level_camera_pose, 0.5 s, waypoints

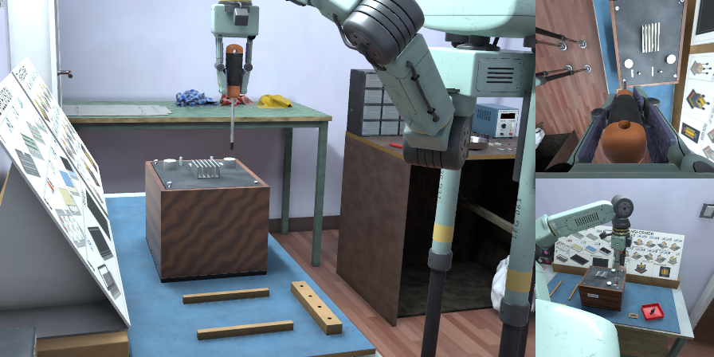R -62 119 1249, 0 100 0, -98 0 -19, 28. Base. Camera 441, 1 24 97, 100 -4 0
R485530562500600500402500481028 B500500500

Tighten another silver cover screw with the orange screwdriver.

R484535564500600500403500478000
